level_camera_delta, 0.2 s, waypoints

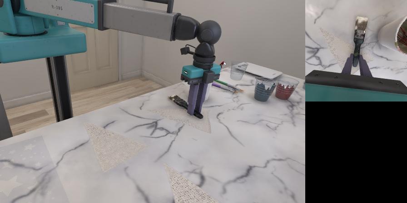R 176 378 660, 0 100 0, 87 0 50, 23. Camera 394, 3 47 88, 100 -7 0

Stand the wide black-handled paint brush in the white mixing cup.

R501493500500499500477
